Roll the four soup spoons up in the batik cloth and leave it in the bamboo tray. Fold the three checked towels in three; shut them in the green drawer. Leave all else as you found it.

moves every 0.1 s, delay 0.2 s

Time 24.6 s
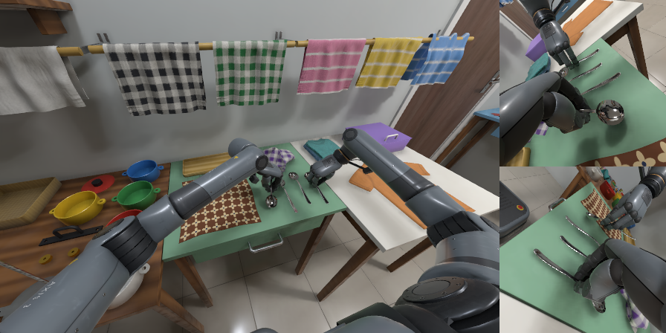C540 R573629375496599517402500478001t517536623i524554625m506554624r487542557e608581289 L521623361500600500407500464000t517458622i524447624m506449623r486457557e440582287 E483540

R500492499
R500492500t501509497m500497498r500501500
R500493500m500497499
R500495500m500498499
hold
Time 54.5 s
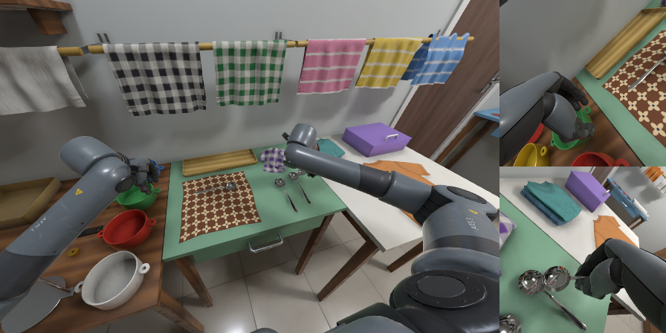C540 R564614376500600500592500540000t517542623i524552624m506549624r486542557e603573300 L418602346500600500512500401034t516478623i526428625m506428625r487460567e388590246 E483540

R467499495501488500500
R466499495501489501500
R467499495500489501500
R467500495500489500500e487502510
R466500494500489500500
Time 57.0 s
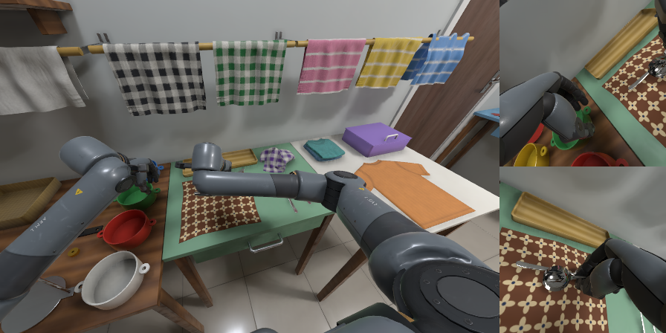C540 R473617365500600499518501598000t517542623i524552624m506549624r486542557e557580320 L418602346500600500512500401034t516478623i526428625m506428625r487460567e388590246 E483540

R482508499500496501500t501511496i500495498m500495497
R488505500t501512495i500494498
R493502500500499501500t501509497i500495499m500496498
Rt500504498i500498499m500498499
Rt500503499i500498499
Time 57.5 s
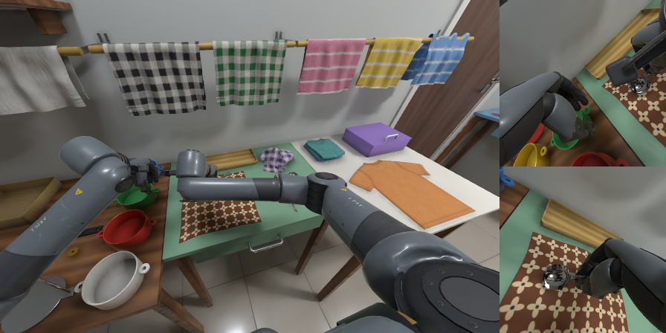C540 R461621364500600499511501599000t517543622i524552624m506548623r486542557e547581320 L418602346500600500512500401034t516478623i526428625m506428625r487460567e388590246 E483540

hold
hold
hold
R500501500
R501502500
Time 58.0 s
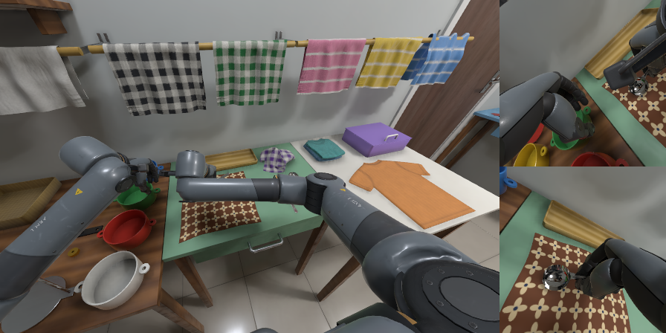C540 R460621364499600500510500599000t517542622i524552624m506548623r486542557e547582320 L418602346500600500512500401034t516478623i526428625m506428625r487460567e388590246 E483540

R501504499
R500505499
R500505499
R500505500
R500506500
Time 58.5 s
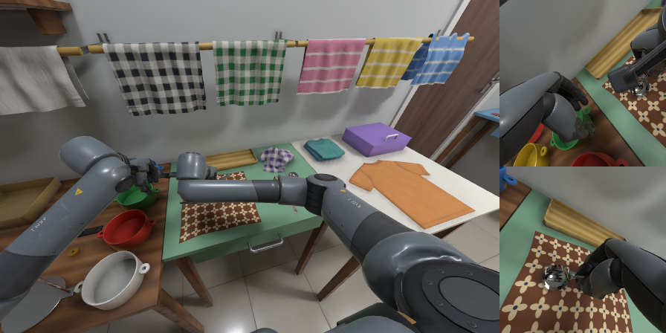C540 R461623364499600500510501599000t517542623i524552624m506548623r486542557e547582319 L418602346500600500512500401034t516478623i526428625m506428625r487460567e388590246 E483540

R500506500e500498501
R501505499e501498501
R501504500
R500505499m500499499
R500504499
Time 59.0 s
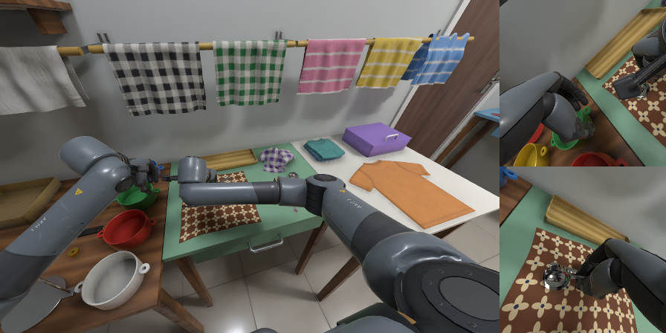C540 R461626364499600500510500599000t517542623i524552624m506548623r486542557e548583319 L418602346500600500512500401034t516478623i526428625m506428625r487460567e388590246 E483540

R500503500
hold
hold
hold
R501500499t500502499i500499500m500501500r500500501
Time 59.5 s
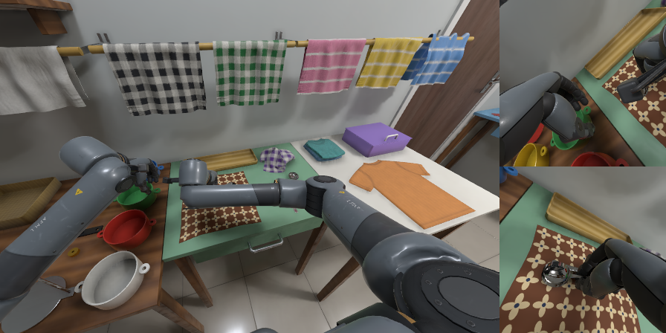C540 R461628364499600500510500599000t517542622i524553624m506549623r486542557e548583319 L418602346500600500512500401034t516478623i526428625m506428625r487460567e388590246 E483540

Rt500495501i500505501m500507501r500499505
R500500500t500489501i501511501m500514501r500499505
Rt500488501i501511500m500514501r500498507
Rr500499505
Rt500496500r500499504
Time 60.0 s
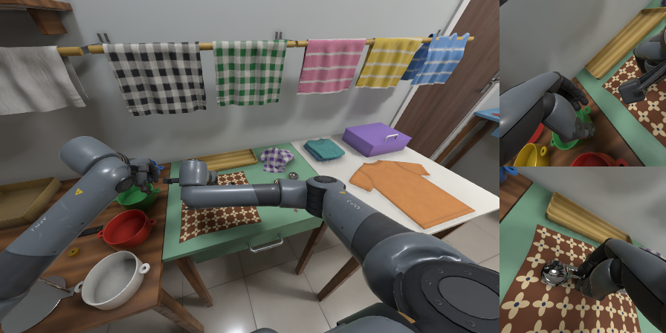C540 R461628364499600500510500599003t517537623i524558625m506556624r487541561e548584319 L418602346500600500512500401034t516478623i526428625m506428625r487460567e388590246 E483540

Rr500500502
hold
hold
hold
R500490500
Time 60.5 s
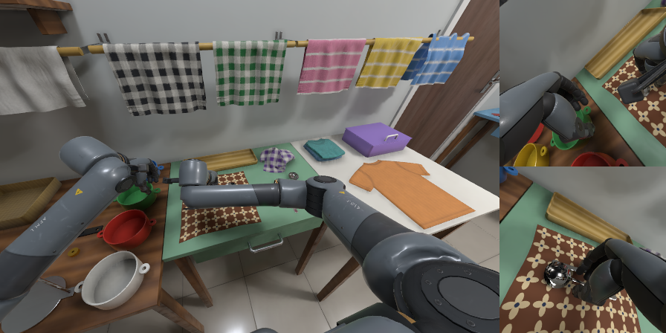C540 R461628364499600500510500599019t517529623i525565625m506565625r487540567e548583319 L418602346500600500512500401034t516478623i526428625m506428625r487460567e388590246 E483540

R501480500t500499500
R503476501500504499500
R506478501500509499500t500498500i500501500m500501500
R513484502500513500500
R523491505500516500500i500502500m500502500
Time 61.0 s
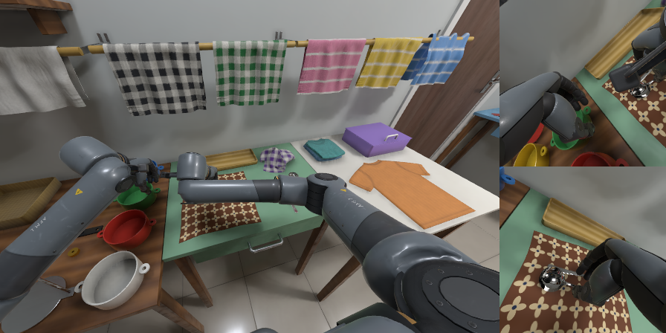C540 R461622364500600500513500599020t517529623i525565625m506565625r487540567e547581320 L418602346500600500512500401034t516478623i526428625m506428625r487460567e388590246 E483540

R534495507499517499500i500501500m500501500e515500500
R541496508499516499500t500499500i500501500m500501500e521500500
R544496509500515499500e526502498
R545497509500515499500t500499500i500501500m500501500e527502497
R545497509500514500500
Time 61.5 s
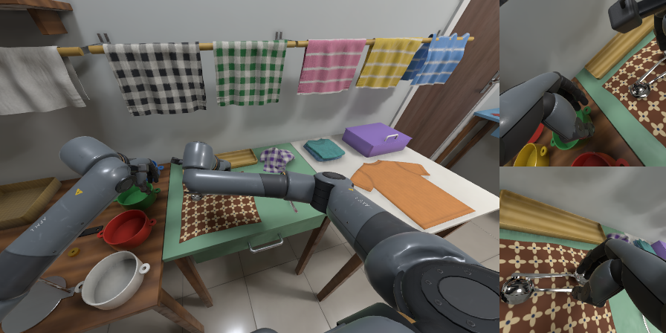C540 R475616367499600500540501592023t517527623i525567625m506567625r487540567e553581320 L418602346500600500512500401034t516478623i526428625m506428625r487460567e388590246 E483540

R546498508500513500500t500499500i500501500m500501500
R546499508500512499500i500501500e528499494
R545499508499512499500t500499500i500501500m500501500e530485498
R544499507499512499500t500499500e532474500
R544500507500512499500t500498500i500501500m500501500e532468499
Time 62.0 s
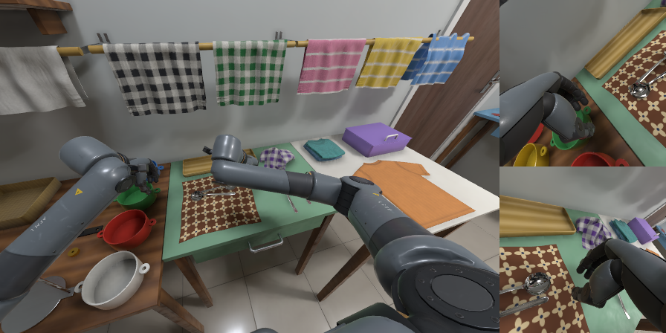C540 R500615371499600500562500579026t517526623i525568625m506568625r487540567e568582317 L418602346500600500512500401034t516478623i526428625m506428625r487460567e388590246 E483540

R544500507500512499500e530469496
R545499507499513500500i500501500m500501500e526478493
R545500507499515500500i500501500e522483492
R545502507499516499500e519484492
R544507507500516499500e517489491
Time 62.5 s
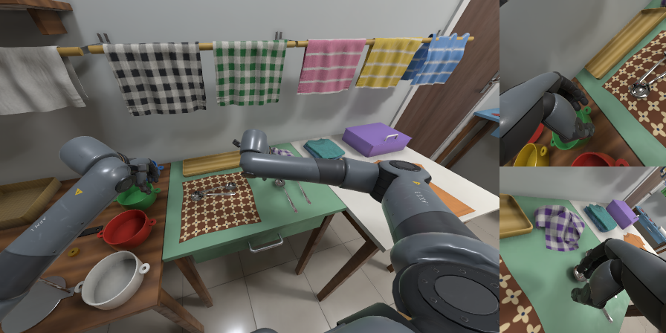C540 R525614375500600500578500562029t517524623i526569625m506569625r487540567e585568315 L418602346500600500512500401034t516478623i526428625m506428625r487460567e388590246 E483540

R542513505500516500500e515498490
R537517503499515500500e511502492 L500500500
R532518503500513500500e508502494
R523515503500510499500
R516509502500507499500
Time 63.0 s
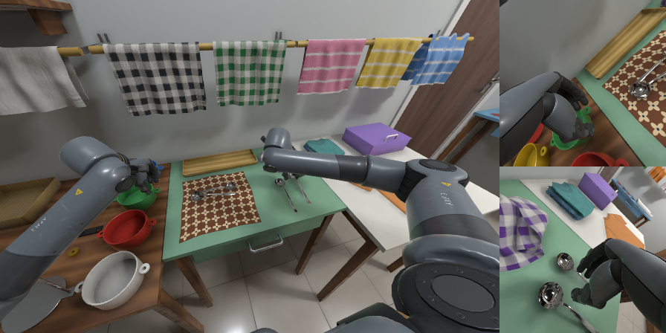C540 R548619377499600500593501536029t517524623i526570625m506570625r487540567e594564310 L418602346500600500512500401034t516478623i526428625m506428625r487460567e388590246 E483540

R508504500
R503501500500501500500
hold
hold
R500502500
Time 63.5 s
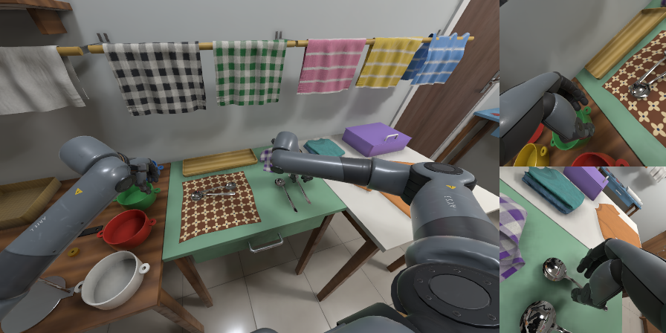C540 R556624378500600500597500525029t517524623i526570625m506570625r487540567e596565309 L418602346500600500512500401034t516478623i526428625m506428625r487460567e388590246 E483540

R500505500
R501508500500501500500
R502509501
R502510501
R502510501500501500500
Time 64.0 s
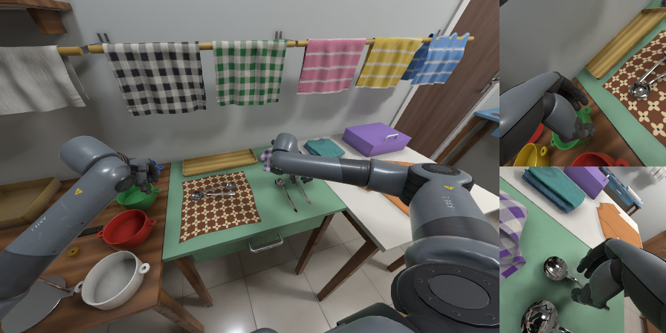C540 R556626378500600500597500525029t517524623i526570625m506570625r487540567e596566309 L418602346500600500512500401034t516478623i526428625m506428625r487460567e388590246 E483540

R502508501
R501505500
hold
hold
hold
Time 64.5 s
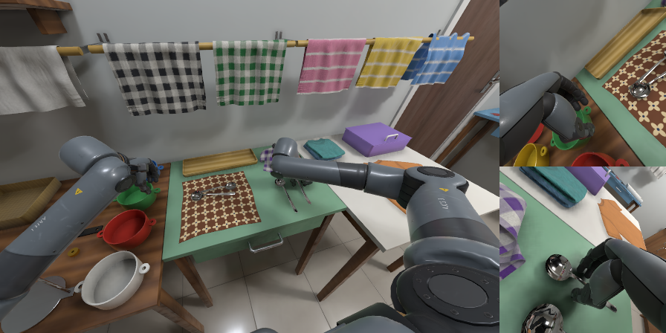C540 R557630379500600500597500524029t517524623i526570625m506570625r487540567e595567309 L418602346500600500512500401034t516478623i526428625m506428625r487460567e388590246 E483540

Rt500502500i500497500m500497500
Rt500504500i500495500m500495500
Rt500504500i500495500m500495500
Rt500504500i499495500m500494500
Rt500503500i499495500m500494500
Rt500503500i499494500m500494500
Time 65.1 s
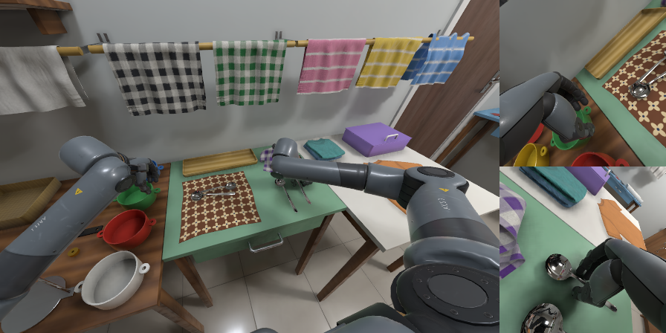C540 R557630379500600500597500524021t517528623i525566625m506565625r487540567e595568309 L418602346500600500512500401034t516478623i526428625m506428625r487460567e388590246 E483540

Rt500503501i499494500m500494500
Rt500504501i499494500m500494500
Rt500505500i499494500m500494500
Rt500507499i499493499m500495499
Rt500507499
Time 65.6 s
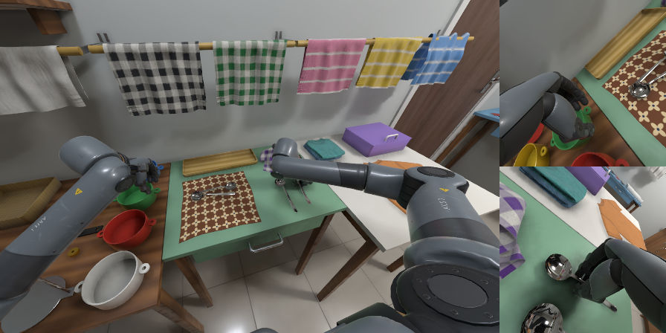C540 R557630379500600500597500524007t517533624i524557625m506555625r487540567e595567309 L418602346500600500512500401034t516478623i526428625m506428625r487460567e388590246 E483540

Rt500504500m500499500
Rt501504499i500498499m500497499r500500499
Rt501510496i500495498m500494497r500500497
Rt502514494i499493497m500492496
Rm500495497r500500497
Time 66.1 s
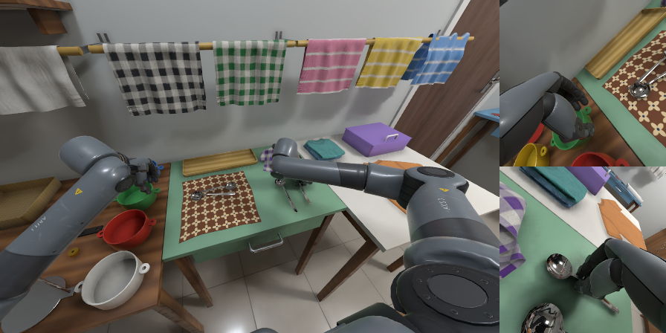C540 R557630379500600500597500524000t517539624i524552624m506551624r487540566e595568309 L418602346500600500512500401034t516478623i526428625m506428625r487460567e388590246 E483540

Ri499493497m500495497r500500497
Rt501511496r500500497
R500497500r500500497
R500494500r500500497
R500490500
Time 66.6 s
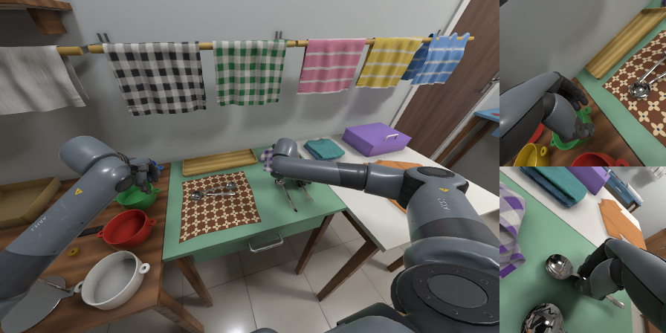C540 R557630379500600500597500524000t517541622i524551624m506548623r487540561e595568309 L418602346500600500512500401034t516478623i526428625m506428625r487460567e388590246 E483540

R500487500r500501498
R500486500
R501486500r500501499
R501486500t501506498i500496499m500498499r500501499
R500487500t501502499i500498499m500499500r500501499
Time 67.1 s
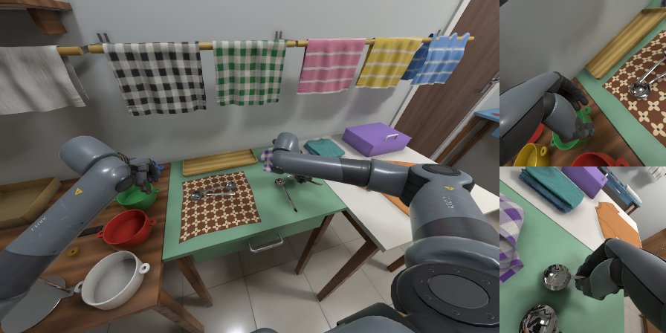C540 R557624379500600500597500524000t517542622i524551624m506548623r487541558e596566308 L418602346500600500512500401034t516478623i526428625m506428625r487460567e388590246 E483540

R499490500i500497499
R500494500m500499500
R500497500
hold
hold
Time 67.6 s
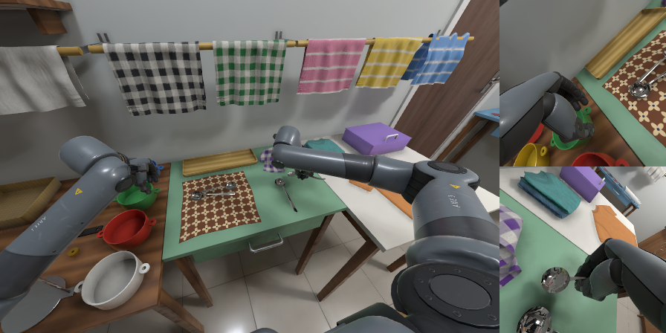C540 R557619379500600500597500524000t517540622i524551624m506548624r486542557e596564308 L418602346500600500512500401034t516478623i526428625m506428625r487460567e388590246 E483540

hold
R496497500500497500500
R491495499500494500500
R485492498501490500500
R480490497501487500500e499493502
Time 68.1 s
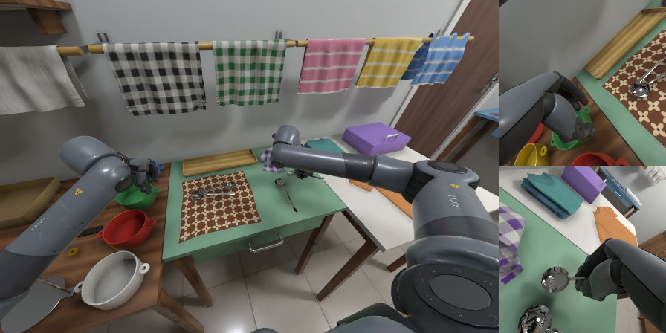C540 R556618379500600499596500527000t517540622i524551624m506548624r486542557e596563308 L418602346500600500512500401034t516478623i526428625m506428625r487460567e388590246 E483540

R478490497500486500500
R476491497500486500500
R474495496500486501500
R473497496500486501500
R472499495500486500500r500500501
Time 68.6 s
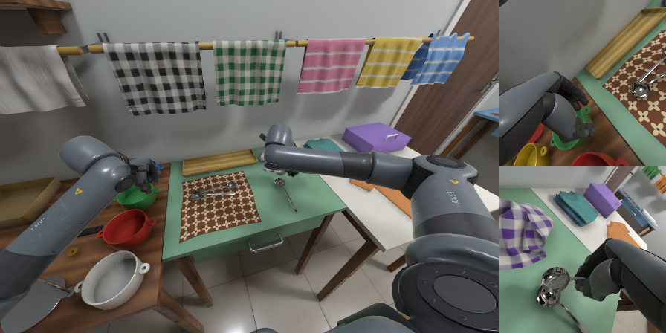C540 R544614377500600500587500549000t517540622i524551624m506548624r486542557e595561310 L418602346500600500512500401034t516478623i526428625m506428625r487460567e388590246 E483540

R470499495500486500500
R468499495500486501500
R468500495501486501500
R468500495501487500500e488502507
R468499494500487500500e486501508
